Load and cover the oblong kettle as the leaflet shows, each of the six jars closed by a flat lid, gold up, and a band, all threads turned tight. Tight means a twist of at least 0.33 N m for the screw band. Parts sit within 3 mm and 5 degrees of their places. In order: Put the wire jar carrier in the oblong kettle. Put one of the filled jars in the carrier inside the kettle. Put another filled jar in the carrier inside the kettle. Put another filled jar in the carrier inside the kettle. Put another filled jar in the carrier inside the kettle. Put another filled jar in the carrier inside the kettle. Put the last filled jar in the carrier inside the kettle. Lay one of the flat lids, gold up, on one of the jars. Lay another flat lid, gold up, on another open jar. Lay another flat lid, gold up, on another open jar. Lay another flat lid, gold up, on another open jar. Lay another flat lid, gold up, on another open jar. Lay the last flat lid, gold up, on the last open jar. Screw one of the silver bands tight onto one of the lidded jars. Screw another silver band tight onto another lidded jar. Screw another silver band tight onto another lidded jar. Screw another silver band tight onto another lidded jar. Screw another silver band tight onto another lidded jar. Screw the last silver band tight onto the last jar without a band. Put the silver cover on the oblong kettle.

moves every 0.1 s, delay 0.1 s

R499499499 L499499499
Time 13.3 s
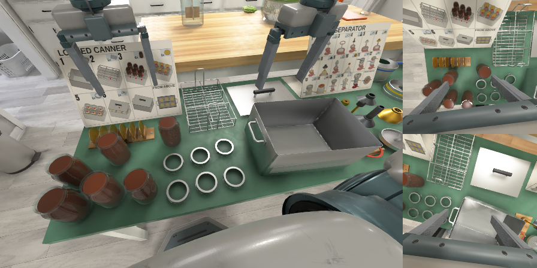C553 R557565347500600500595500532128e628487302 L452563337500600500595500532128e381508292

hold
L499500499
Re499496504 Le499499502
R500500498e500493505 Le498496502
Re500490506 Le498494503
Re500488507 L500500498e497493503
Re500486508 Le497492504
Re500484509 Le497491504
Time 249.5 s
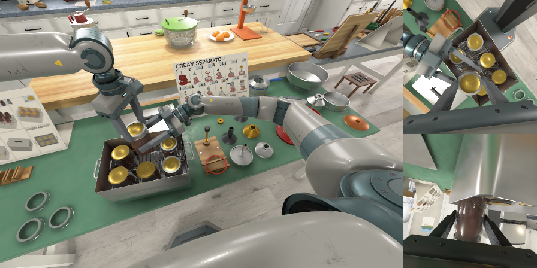C553 R440618331418525449553500415077e579595349 L444605333500600500465500406073e370532291

R501498498500493500500 L500497498500575500500
R501498498500493500500 L500496498500575500500
R501498498500493500500 L500496498500575500500e499509501
R501498498500494500500 L500497499500575500500e499508501
R501498498500494500500 L500497499500575500500
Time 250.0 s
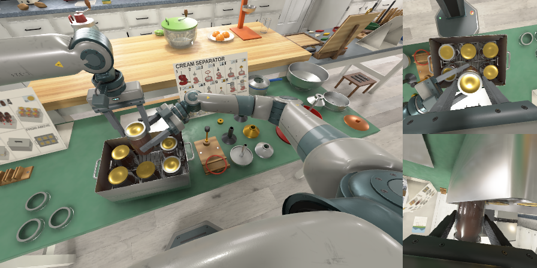C553 R440618330422525442560500420077e575596349 L444605333500600500403500477073e370535292

R501498498500494500500 L500497499500575500500
R501498497500493500500 L500497499500576500500
R501498498500493500500 L500497499500576500500e498509500
R501498498500493500500 L500497499500576500500
R500498498500493500500 L500497499500575500500e499505500
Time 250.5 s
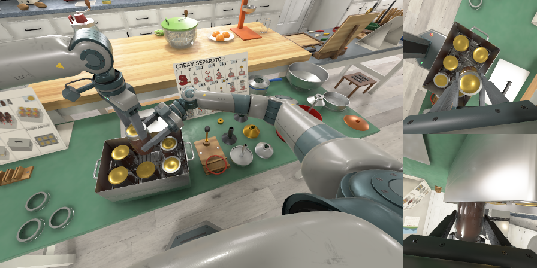C553 R441618330428525436566500425077e571596350 L444605333500600500428500569073e369538292

R501498498500494500500 L500497499500575500500
R501498498500494500500 L501497499500575500500
R501498498500494500500 L501497499500575500500
R501498498500493500500 L501497499500575500500e500507501
R501498498500493500500 L501497499500575500500
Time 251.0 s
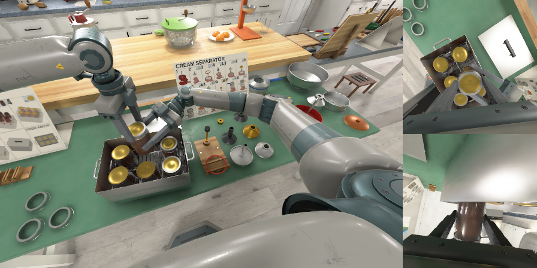C553 R441617330434526430573500431077e567595351 L443605333500600500519500598073e369541292

R501498499500493500500 L501497500500576500500
R501498498500494500500 L501497499499576500500
R501498498500494500500 L501497499499576500500e500506501
R501498498500494500500 L502497499499575500500
R502498498500493500500 L502497499500575500500
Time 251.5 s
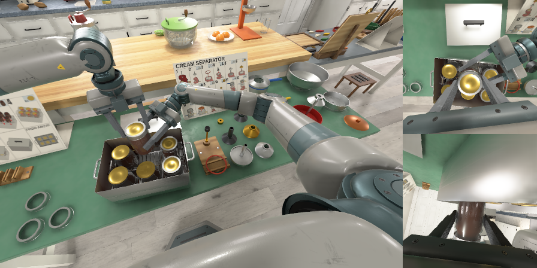C553 R441617329440526424578500438077e562595351 L444605333500600500593500538073e370543293

R502498498500493500500 L502497498500575500500e502504502
R501498498500494500500 L501497498500573500500
R501498499500495500500 L501497498500564500500
L501497498500553500500
L501497498500538500500
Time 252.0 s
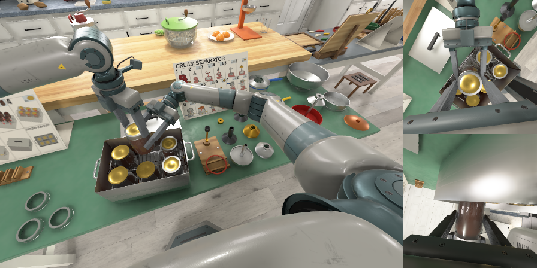C553 R441617329447526419583500445077e557594352 L444605333500600500584500445073e370545293

L503497498500529500500
hold
L502497499500511500500
hold
hold
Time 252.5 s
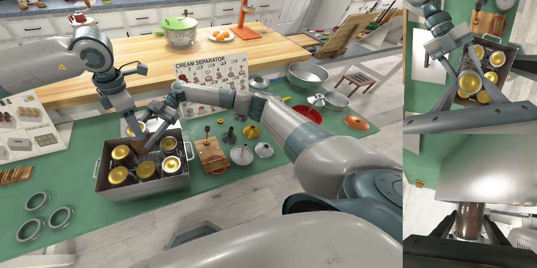C553 R441617330446525420583500444077e557594352 L444604333500600500561500421073e370546293

hold
hold
R501498498500499500523
L501498498
hold
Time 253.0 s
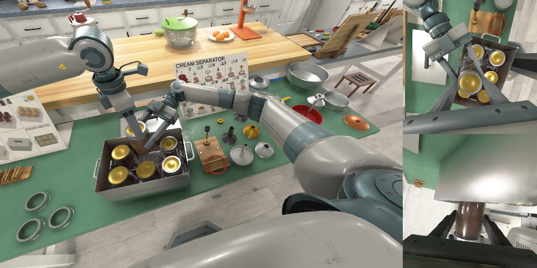C553 R441617329447525419583500445092e556594352 L444604333500600500559500419073e370546293

hold
hold
hold
R506497507
R515492521
R524487536
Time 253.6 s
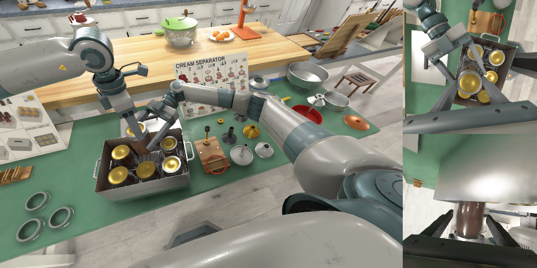C553 R442617329447525419584500446100e556593352 L444605333500600500558500419073e370546293

R531484544e507482507
R533484548 L501500499500493500500
R534483549 L501507499500479500500
R529485541 L501514498500465500500
R519489526 L500518498500456500500
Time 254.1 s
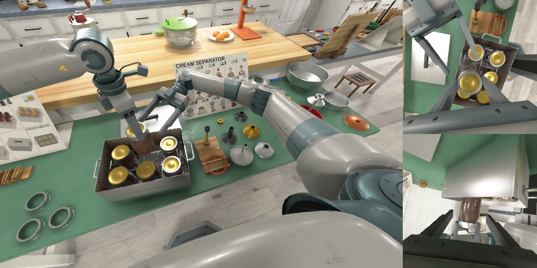C553 R452612346447525419584500445100e559588354 L444606333500600500563500423073e370547293

L500519498500452500500e498511499
L500519498500451500500e499510499
L500520498500451500500e499511499
L500520498500450500500e499512499
L500519499500450500500e499513499
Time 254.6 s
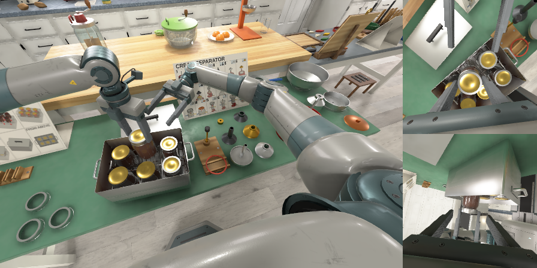C553 R457609353447525419584500446100e560585355 L444614333500600500596500473073e369551293

L500520498500450500500e499514499
L501520498500451500500e501516500
L500519498500451500500e500516499
L501519498500451500500e500516499
L500520498500450500500e502516500
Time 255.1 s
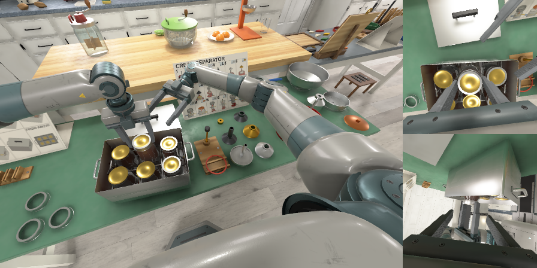C553 R456610352447525419584500446100e560585355 L444623333500600500593500538073e369556292

L500519499500458500500e502515500
L500516499500472500500e502513500
L501514499e500510499
L501512499
L501509498
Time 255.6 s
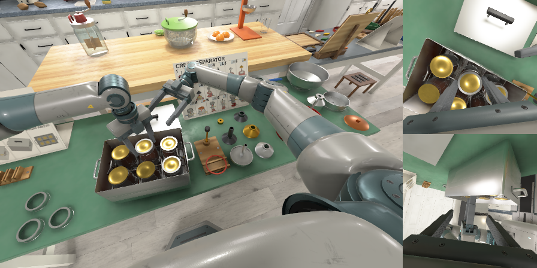C553 R456609352447525419584500446100e560585355 L444631333500600500563500577073e369562292

L500505498
L500501499500504500500
L500499499500510500500
L500499499500517500500
L500499499500521500500
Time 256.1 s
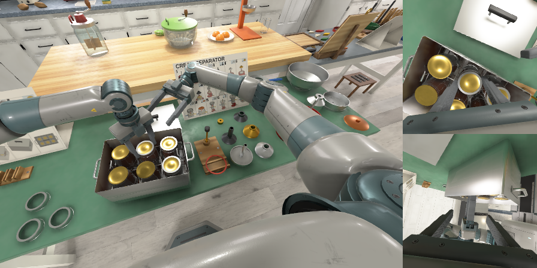C553 R456609353447525419584500446100e560585355 L444634333500600500565500576073e369563292

L500499499500519500500
L501499499500513500500
hold
hold
hold
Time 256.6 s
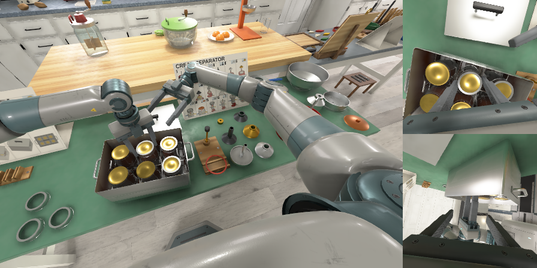C553 R456609353447525419584500446100e560585355 L444634333500600500579500561073e370563292

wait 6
L500498499
L500500499500500500510
L500500499500500500506
hold
hold
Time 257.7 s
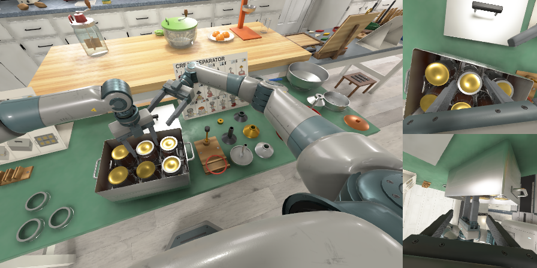C553 R456609353447525419584500446100e560585355 L444634333500600500580500560079e370563292

L500495499
L500475499
R500499497 L498453496501498500500
R504499489501503499500 L483449485500489500500
R507500480502506499500 L465459471500479500500
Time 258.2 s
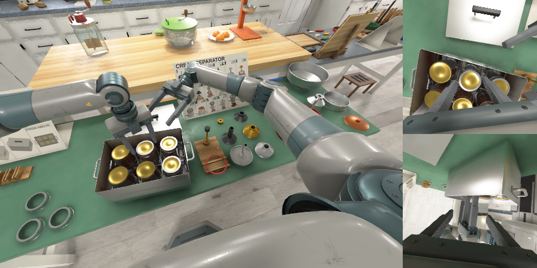C553 R456609352447525419584500446100e560585355 L443626332500600500579500561079e369560292

R511501472502509499500 L449476459500470500500
R512501468501510499500 L442488453500465500506e450492439
R513500467501511500500 L439495450500464500500
R513501467500511500500 L438500450499463500509
R514501467500511500500e545504487 L438503450499463500500
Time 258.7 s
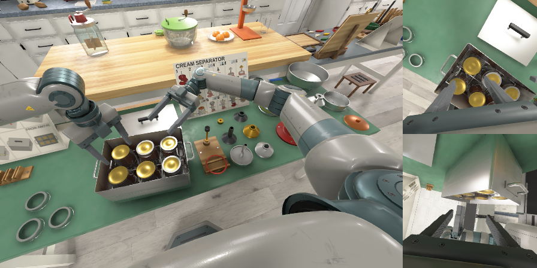C553 R460610342439528426577500436100e575587353 L424618318500600501549499587090e354553275

R514501467499511500500e543502486 L438505450499463500500
R514500467499510501500 L438508450499463500500
R513500467499510501500 L438510449499463500500
R513500467499510502500 L439514450499463501500
R513500469499510501500 L440516451500464501500
